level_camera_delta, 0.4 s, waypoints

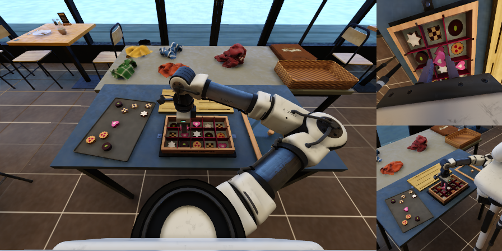R -16 454 351, 0 100 0, 2 0 100, 30. Base. Head 0 52. Camera 510, 0 78 62, 100 0 0

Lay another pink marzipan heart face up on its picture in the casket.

R500504500500499500498 B500500500
